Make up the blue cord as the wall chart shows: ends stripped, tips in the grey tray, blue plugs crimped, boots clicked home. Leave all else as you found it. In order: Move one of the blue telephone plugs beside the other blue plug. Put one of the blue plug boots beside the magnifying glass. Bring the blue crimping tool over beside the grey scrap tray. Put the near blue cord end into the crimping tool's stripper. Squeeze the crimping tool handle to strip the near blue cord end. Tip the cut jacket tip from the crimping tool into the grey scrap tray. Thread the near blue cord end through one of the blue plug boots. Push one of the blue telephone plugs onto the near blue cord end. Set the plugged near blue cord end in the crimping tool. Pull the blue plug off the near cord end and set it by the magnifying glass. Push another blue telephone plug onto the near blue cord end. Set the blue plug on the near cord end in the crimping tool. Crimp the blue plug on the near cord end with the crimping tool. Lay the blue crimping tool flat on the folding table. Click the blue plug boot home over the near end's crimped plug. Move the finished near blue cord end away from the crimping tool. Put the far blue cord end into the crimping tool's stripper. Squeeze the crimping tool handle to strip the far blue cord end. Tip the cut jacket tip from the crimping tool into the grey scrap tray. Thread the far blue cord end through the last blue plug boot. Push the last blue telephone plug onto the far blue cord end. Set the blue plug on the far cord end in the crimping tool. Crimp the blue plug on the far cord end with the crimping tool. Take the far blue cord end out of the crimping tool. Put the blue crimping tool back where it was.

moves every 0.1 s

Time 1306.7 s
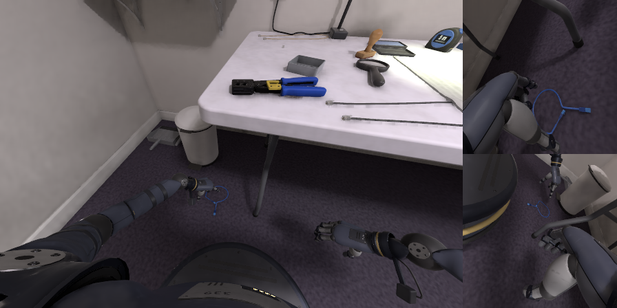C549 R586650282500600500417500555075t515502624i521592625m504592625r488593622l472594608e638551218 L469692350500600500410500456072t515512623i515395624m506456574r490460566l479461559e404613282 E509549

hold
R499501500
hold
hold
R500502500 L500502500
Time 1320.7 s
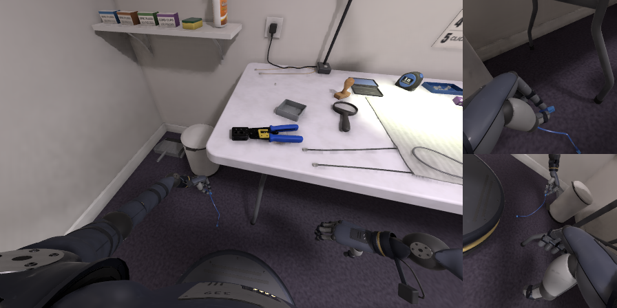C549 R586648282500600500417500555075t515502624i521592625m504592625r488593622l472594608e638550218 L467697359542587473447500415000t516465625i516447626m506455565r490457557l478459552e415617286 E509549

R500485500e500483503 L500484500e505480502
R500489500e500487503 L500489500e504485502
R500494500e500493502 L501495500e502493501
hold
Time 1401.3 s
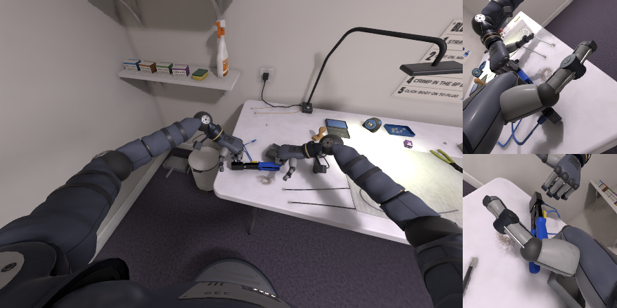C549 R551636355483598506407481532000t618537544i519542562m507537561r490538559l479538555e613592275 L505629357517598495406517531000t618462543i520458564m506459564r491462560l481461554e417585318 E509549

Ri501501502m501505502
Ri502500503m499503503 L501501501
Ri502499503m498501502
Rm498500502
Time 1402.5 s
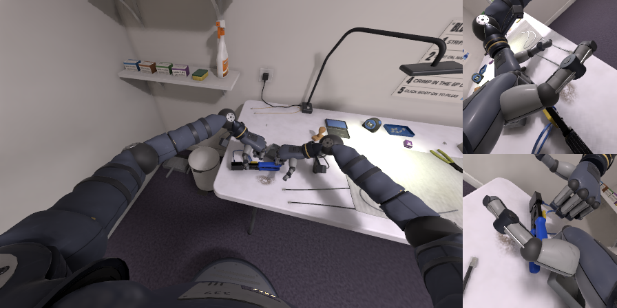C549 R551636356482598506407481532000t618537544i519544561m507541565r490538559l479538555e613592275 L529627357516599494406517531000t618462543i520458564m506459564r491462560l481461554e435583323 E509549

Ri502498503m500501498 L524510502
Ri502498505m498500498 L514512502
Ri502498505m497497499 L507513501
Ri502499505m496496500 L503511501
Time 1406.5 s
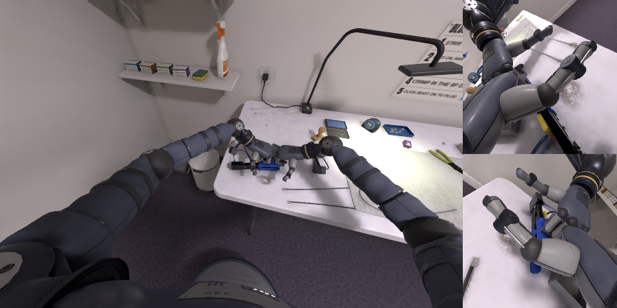C549 R551636357482598508407480532000t618537544i522539562m503543564r490538559l479538555e612593276 L536636358518598495407519530000t618462543i522457563m506460563r491462560l481461554e445588323 E509549

R504524501i500504499m503498506 L496522502i496506498
R503526500i498506501m503497504 L495523502i495505498
R502527500i498506503m504496502 L494525502i497503498
R501527500i498504504m504496499 Li500500498
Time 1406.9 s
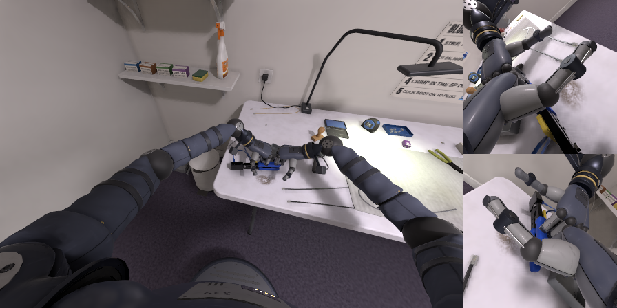C549 R552636358481598508408480532000t618537544i520545561m507539567r490538559l479538555e612594277 L536637359519598495407519530000t618462543i517461563m506460563r491462560l481461554e445588324 E509549

Ri498501507m502497496 Li504497499
Ri500500507m498499493 L494524503i504495501
R499527500i501499506m496502493 Li504494502
Ri502498504m496504498 Li503496504
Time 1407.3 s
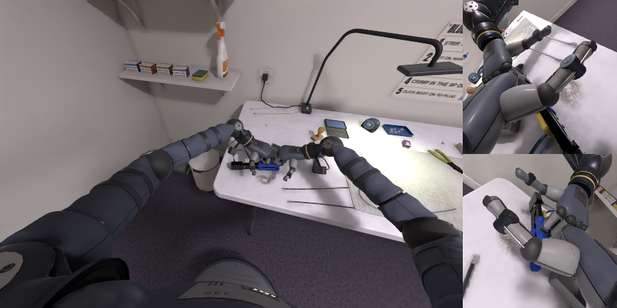C549 R552636357480598508408479532000t618537544i519543565m505539560r490538559l479538555e612594277 L535637359519598495407520530000t618462543i522454562m506459565r491462560l481461554e445588324 E509549

Ri502496502m497506502 Li502500505
Ri502496500m498504505 Li500502504
Ri503498497m500502507 Li498503502
Ri503501495m502499507 Li497504501
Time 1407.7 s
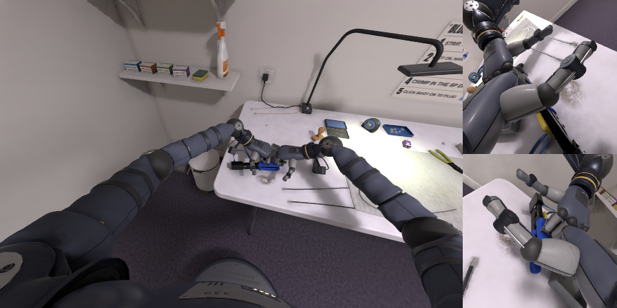C549 R551636357480598508408479532000t618537544i522539564m504543563r490538559l479538555e612594277 L535636359519598495407520530000t618462543i522455563m506459564r491462560l481461554e445588324 E509549

Ri502502496m503498506 Li496505499
R503528500i500503497m503498505 L496525501i496505498
R504529500i497504499m504497503 L495526501i497505498
R504530500i497504501m503496500 Li499505499
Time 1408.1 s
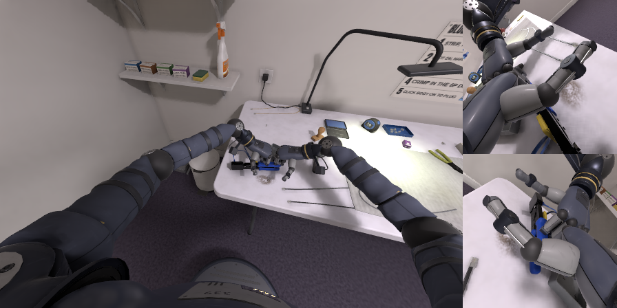C549 R551636357481598508408479532000t618537544i521543561m508540566r490538559l479538555e612594277 L536637359519598495407520530000t618462543i518459563m506460563r491462560l481461554e446588324 E509549

R503531500i498503504m500495498 Li502504499
R503532500i498501506m497496495 L493527503i503503500
R502533500i500500507m496499494 Li503500500
R500533500i502499506m496503495 L492528504i503498501
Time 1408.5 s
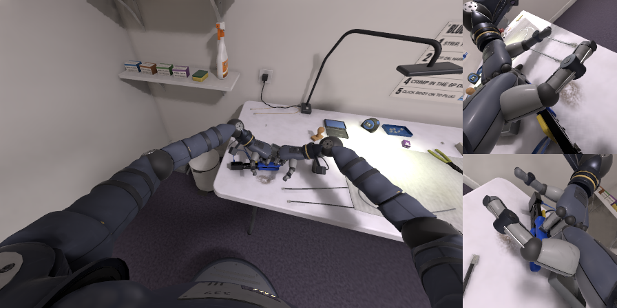C548 R552637358480598508408478532000t618537544i519543565m505537561r490538559l479538555e612594277 L535637359518598495407519531000t618462543i520459562m506460563r491462560l481461554e445588324 E509549

Ri502498505m499504500 Li503497502
R498533501i502497503m501503504 Li503497503
Ri503498500m502502507 Li501499504
Ri503499496m502501508 L495528502i499502505
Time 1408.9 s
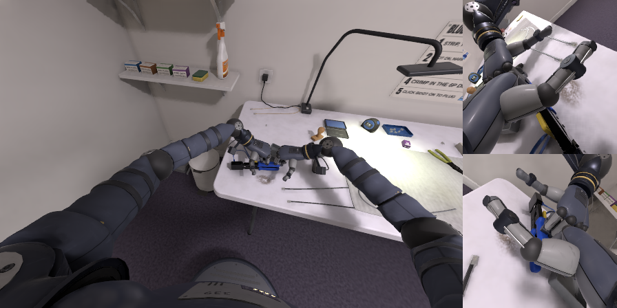C548 R551637358479597509408478532000t618537544i521540566m505541562r490538559l479538555e612594277 L535637360519598495407519531000t618462543i523455562m506459564r491462560l481461554e445588324 E509549

Ri502501495m502501509 Li498503503
Ri500502495m501501509 Li497503502
Ri498503497m500500509 Li496504501
R503534500i497504498m498500508 L495528501i496504500
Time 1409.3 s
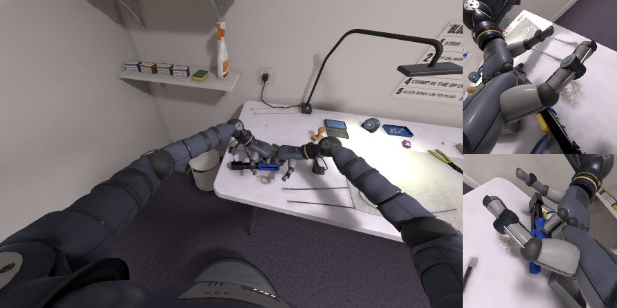C548 R551637358481598509408479532000t618537544i521543561m507541565r490538559l479538555e612594277 L536637360519598495407519530000t618462543i519458563m506460564r491462560l481461554e446588324 E509549

Ri497503501m497499506 Li498505500
R504535499i498501503m497499504 L494529501i500505500
R503535498i500499506m497498500 Li503504500
Ri502498506m499498495 Li503502501
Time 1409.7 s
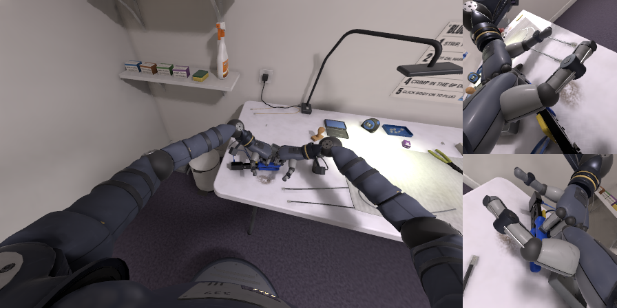C548 R551637358480598509408478532000t618537544i518543564m503540567r490538559l479538555e612594277 L536637359518598495407519530000t618462543i519460562m506460563r491462560l481461554e446589324 E509549

R502536499i502498505m501499492 L493529504i503500501
R501536501i502498504m504501492 L492529504i503498502
R501536501i503499502m504502494 Li503497503
Ri503501499m504502498 Li502498503
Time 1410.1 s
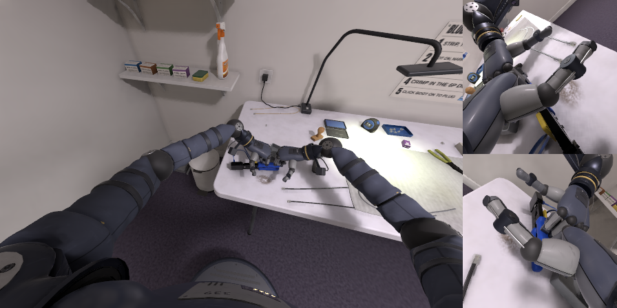C548 R551638358479597509408478531000t618537544i521540566m507541558r490538559l479538555e611595277 L535637359518598495407519531000t618462543i522456562m506459564r491462560l481461554e445589324 E509549

Ri503503497m502501504 Li500500504
Ri501503497m499499508 L495528502i499502505
Ri500503497m496499508 Li497502504
Ri498502498m496500509 Li497503503
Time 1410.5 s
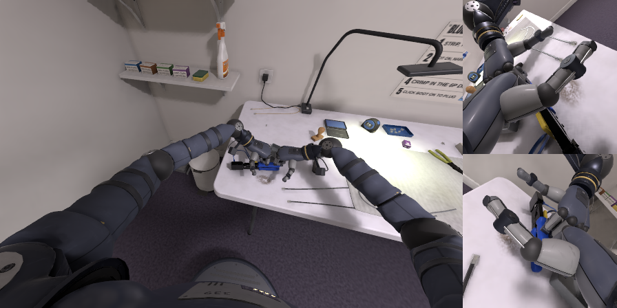C548 R551638358480597509408478532000t618537544i522544563m506540563r490538559l479538555e612595277 L535637360518598495407519530000t618462543i521456563m506459564r491462560l481461554e446589324 E509549

R502535500i497500498m497500509 Li496503502
R503535499i496498500m498501509 Li497504501
Ri497496501m499500506 L494529501i499504501
R503536499i500496501m502500502 L494529502i502505501
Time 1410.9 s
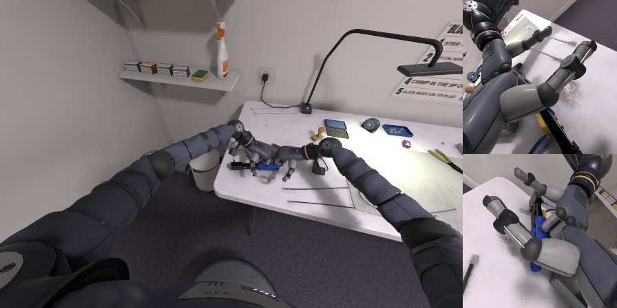C548 R551638358480598509408478532000t618537544i518542564m503540568r490538559l479538555e612595277 L536638359518598495407519530000t618462543i518458562m506460563r491462560l481461554e446589324 E509549

Ri502496501m503500497 L493529503i503504503
R503537499i503498500m504500493 L493530503
Ri503501499m504501492 L492531503i503501505
R504538501i503503499m503500493 L491532504i503500506
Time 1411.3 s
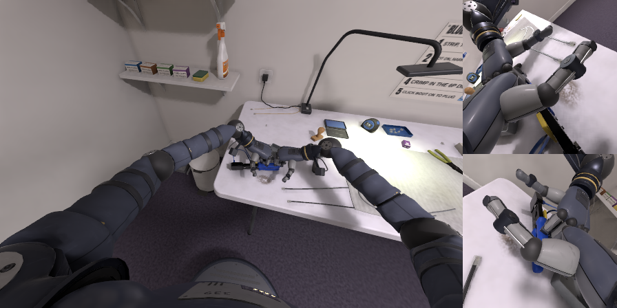C548 R551638357480598509408478531000t618537544i520540564m508541560r490538559l479538555e612595277 L536638359518598495407519531000t618462543i521459562m506460563r491462560l481461554e446589324 E509549

Ri503504500m500499496e497504499 Li503499507
Ri503505501m497497502
Ri502505501m496498506 Li500500508
Ri500504503m496499509 Li499500507
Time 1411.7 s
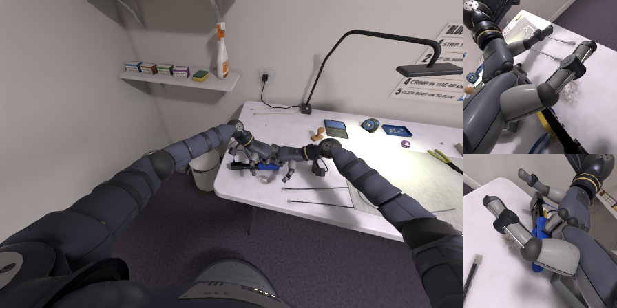C548 R551638358480597510408478531000t618537544i522545562m505540561r490538559l479538555e612594277 L535638360518598495407519531000t618462543i522457562m506459564r491462560l481461554e446589324 E509549

Ri499500504m497500509 Li498501506
Ri498498504m499500509 Li497501505
Ri497497502m501501508
Ri497495500m503502506 L494532500i498502504
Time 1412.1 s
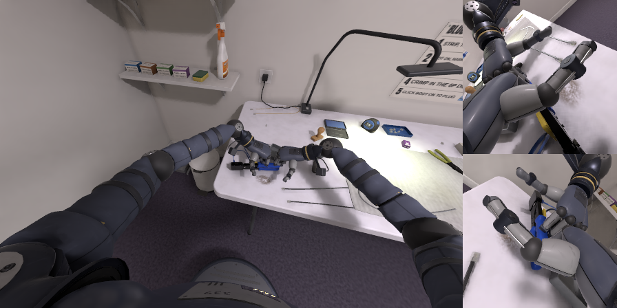C548 R552638358479597510408477532000t618537544i519543566m504540568r490538559l479538555e612594277 L535638360518598495407519530000t618462543i519457562m506460564r491462560l481461554e446589324 E509549

R500535499i499495497m503502502 L494529501i500503503
R500532500i502496495m503502497 L494526502i502503503
R501529500i503499493m503502494 L494522503
R503526501i503501493m502501493 L494519503i503503503
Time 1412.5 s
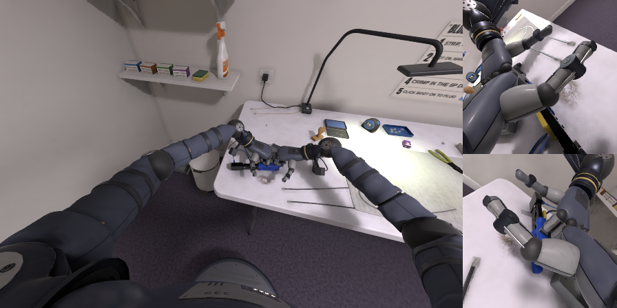C549 R550637357480598508407478531000t618537544i520539562m508543563r490538559l479538555e612594277 L535638358517598495407518531000t618462543i520458562m506460564r491462560l481461554e446589323 E509549

R506523501i504502496m500498494 L496516503i503503504
R507519502i503504500m497496497 L496514503
R507516502i501505503m496496502 L497511502
R506513502i499504504m496498507 L497508501i499501503e495501500
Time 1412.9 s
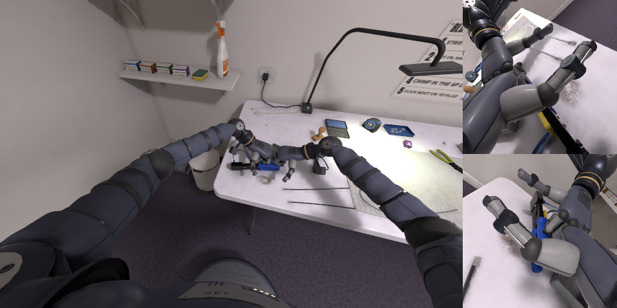C549 R551637356482598507407481532000t618537544i523544561m505539561r490538559l479538555e612593275 L535637358516599495406517531000t618462543i522460564m506459564r491462560l481461554e445588323 E509549

R504510501i497502506m497500509 L498505500i497500502e495499501
R502508501i497500507m499501508 L499503500i497499501
R499507500m502503506 L499502500i497497500
Ri499497503m503504501 Li499496499
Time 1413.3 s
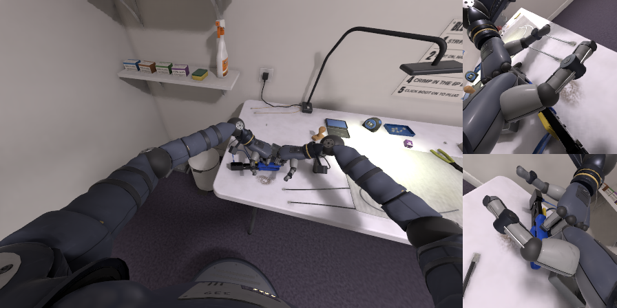C549 R552636355483598506407482532000t618537544i519544567m504541570r490538559l479538555e613592275 L535636357516599494406517531000t618462543i519457564m506459564r491462560l481461554e444587322 E509549

Ri500495499m503503496 Li501497499
Ri502496496m504501492 Li503499499
Ri503499493m503500492 Li503501499
Ri503500492m501498494 Li502504500
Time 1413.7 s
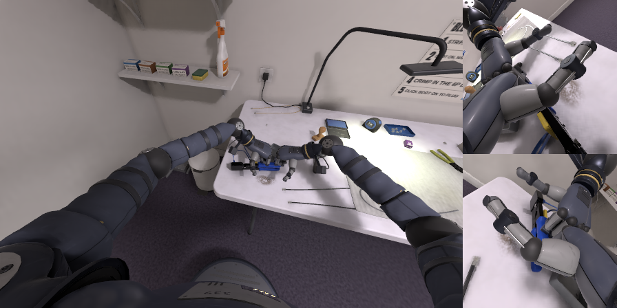C549 R551636355483598506407482532000t618537544i521540563m508543561r490538559l479538555e613592275 L535636357517598495406517531000t618462543i522456563m506459564r491462560l481461554e444587322 E509549

Ri503501494m498498500 Li502505500
Ri501503497m497498503 Li500505500
Ri499505502m496499507 L500500501i498503501
R501508500i497503505m497500509 L499497500i497500501
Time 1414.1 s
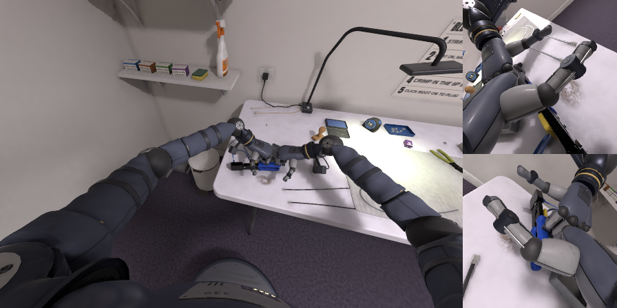C549 R552636355483598506407482532000t618537544i522544559m504540564r490538559l479538555e613592275 L535636357516599495406517531000t618462543i521462564m506459564r491462560l481461554e444587322 E509549

R500509500i497500507m498500509 L499493500i497496501
Ri497500508m500501506 L497489501i499496500
R497509498i499501508m502501500 L492487501i501498500
Ri501500506m503501494 L487487500
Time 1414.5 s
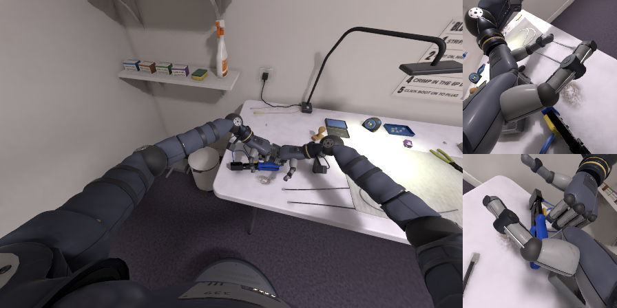C549 R552637356483598506407481533000t618537544i518543568m505541568r490538559l479538555e612592275 L532631357516599495406517531000t618462543i520458564m506459564r491462560l481461554e441585323 E509549

Ri502499502m504500492 L479488499
Ri502498496m504501492 L472490498
Ri503500493m502500493 L465494498500498500500
Ri503500493m499499496 L462498497499495500500e461499492
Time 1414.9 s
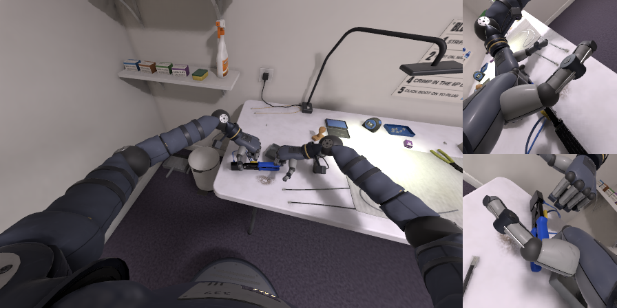C549 R551637355482598506407481532000t618537544i522542564m508541558r490538559l479538555e613592275 L519626356517599496406517528000t618462543i520458564m506459564r491462560l481461554e429584322 E509549

Ri502501493m496498502 L463503498499496500500e463499490
R503509500i500500494m496499508 L468506499
Ri498500498m496499509 L475509500
Ri496499503m498500509 L481512500
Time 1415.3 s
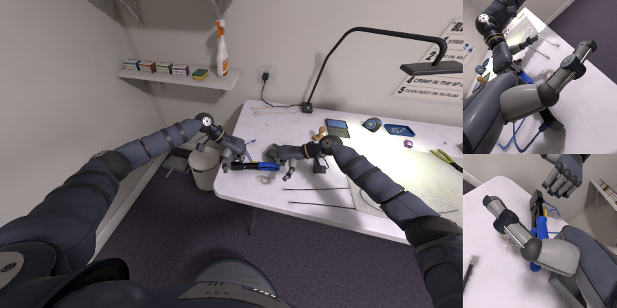C549 R551636356483598506407482532000t618537544i521542559m503539564r490538559l479538555e612592275 L506629355517598496405517526000t618462543i520458564m506459564r491462560l481461554e416585317 E509549

Ri497500507m500501508 L488512501
Ri497500508m502502506 L494512501
Ri500500508m503503501 L498512501
Ri502501507m503502495 L499511501
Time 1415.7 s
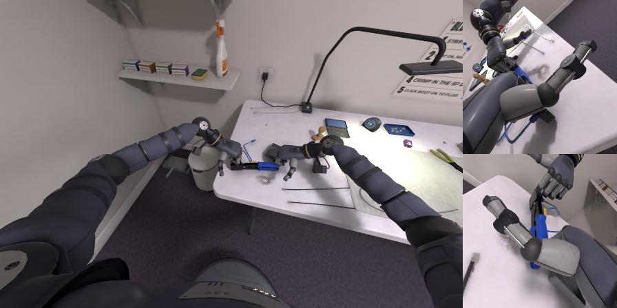C549 R552636356483598506407482533000t618537544i518541566m506542569r490538559l479538555e612592275 L503634355517598496405517526000t618462543i520458564m506459564r491462560l481461554e414587316 E509549

Ri503503504m504500492 L499509501
Ri503504500m502501492 L499509501
Ri503503497m500499493 L499511500
Ri503501494m497497495 L499512500
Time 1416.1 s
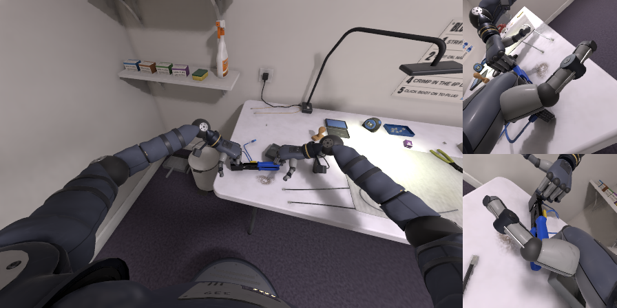C549 R551636356482598507407481532000t618537544i522544565m508542560r490538559l479538555e613592275 L503635356518598496405518526000t618462543i520458564m506459564r491462560l481461554e415588316 E509549

Ri501500494m496495499 L499513500
Ri499498495m496497503 L500513500
Ri496496496m497499508 L500513500
Ri496495498m499500509
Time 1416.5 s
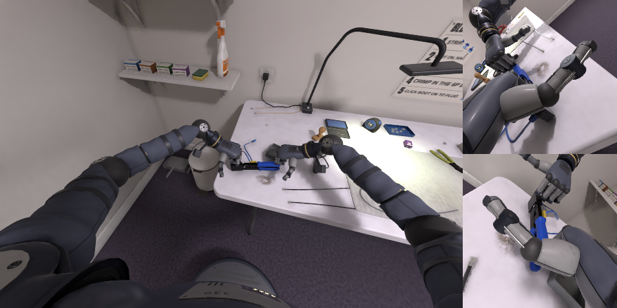C549 R552636356483598507407482533000t618537544i520541560m503538562r490538559l479538555e612592276 L504635356519598497405519526000t618462543i520458564m506460564r491462560l481461554e415588315 E509549

R502512498i496497501m501501508
Ri498499506m503503507
Ri501501507m503505505
Ri503503505m503505501
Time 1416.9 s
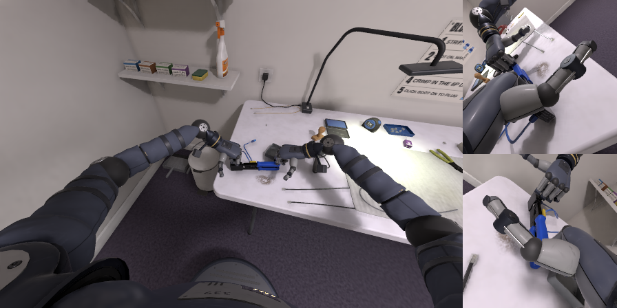C549 R552636356483598506407481533000t618537544i518539564m506542569r490538559l479538555e613592276 L503635357519598497405519526000t618462543i520458564m506460563r491462560l481461554e415588316 E509549

R498511498i504505503m503503496
R498508499i503506502m501500492 L499513499
R499504500i503506502m498499493
R500500501i501503500m497496495
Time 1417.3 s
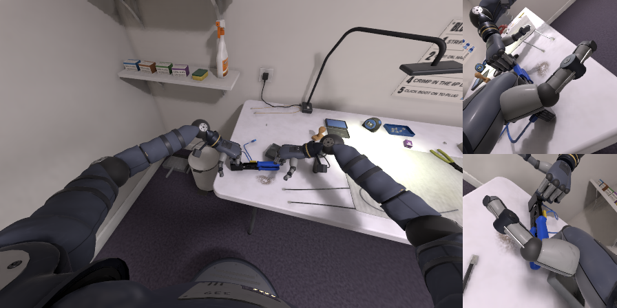C549 R552635356483598506407482533000t618537544i523546566m507543561r490538559l479538555e613592275 L504635357519598496405519526000t618462543i520458564m506460563r491462560l481461554e415588315 E509549

R500497501i499499497m496493497
R501493500i497495497m496494498
R503491500i496494498m497496502
R504488501i497495499m500500507 L499512497
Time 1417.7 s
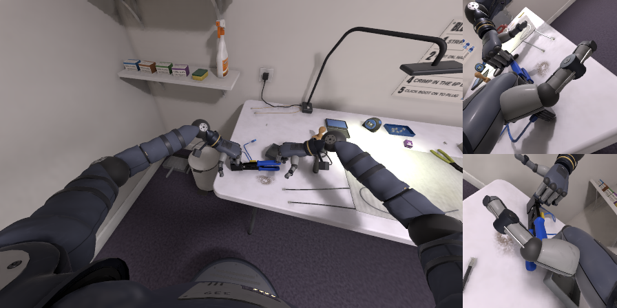C549 R552632356484599506407483533000t618537544i519541563m502536561r490538559l479538555e613591276 L503636357519598496405519526000t618462543i520458564m506460564r491462560l481461554e415588315 E509549

R504486502i500499500m503502507
R505483504i501501501m504505504
R506481506500501500500m502504500
R504485506496506501500i501501500m500502498
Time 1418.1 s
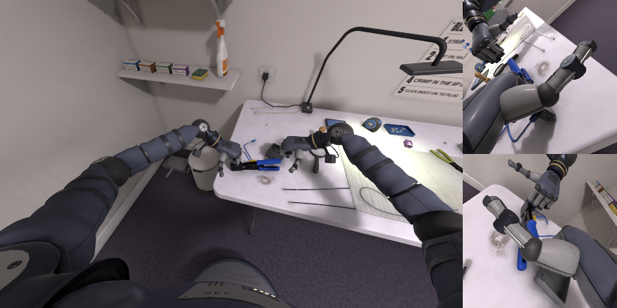C549 R554624357484599505408483534000t618537544i520541564m506541566r490538559l479538555e615588277 L503636357519598496405519526000t618462543i520458564m506460563r491462560l481461554e415588315 E509549

R501491504492511501500i501501500m499500498
R500494503491514501500e503492502
R500495504491515501500m500499499e504492501
R500496503490515502500
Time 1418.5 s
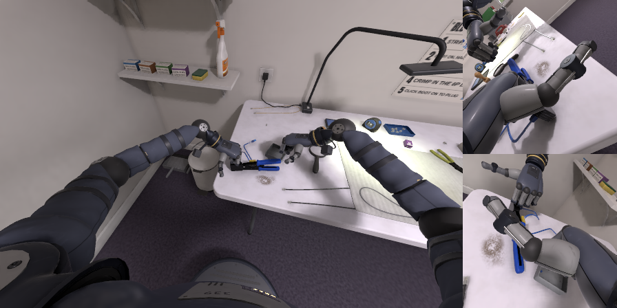C549 R554621358482598495417488555000t618537544i521542564m505540564r490538559l479538555e616585278 L503636357519598496405519526000t618462543i520458564m506460563r491462560l481461554e415588315 E509549

R499495504490514502500
R500495504490514501500
R500495503491514501500
R500495503491515501500
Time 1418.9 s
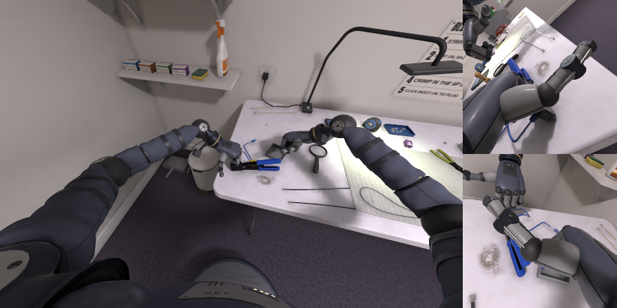C549 R554619358478596485431495573000t618537544i521542564m506540564r490538559l479538555e616583278 L503635356519598496405519526000t618462543i520458564m506460563r491462560l481461554e415588315 E509549

R500495503490515502500
R500495503490514502500
R500495503491514501500
R500496503491515501500
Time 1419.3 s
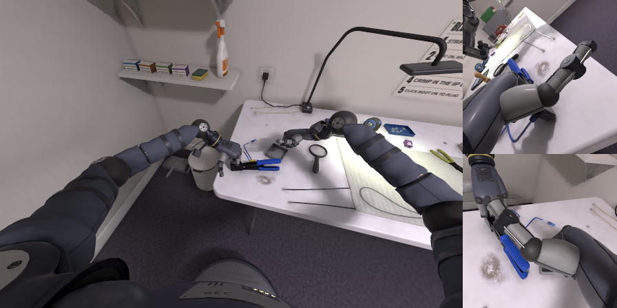C549 R554616359471593477449505586000t618537544i521542564m506540564r490538559l479538555e616581280 L503635356519598496405519526000t618462543i520458564m506460563r491462560l481461554e415588315 E509549

R500496503490515501500
R500496503490514501500
R499495503490514502500
R499495503491514502500
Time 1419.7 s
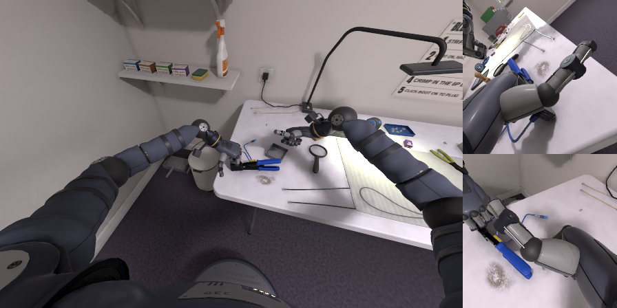C549 R553613360463588471469518593000t618537544i521542564m506540564r490538559l479538555e616579281 L503635356519598496405519526000t618462543i520458564m506460563r491462560l481461554e415588315 E509549

R500496503491514501500
R500496503490514501500
R499495503490515501500e499492505
R499496503490515501500
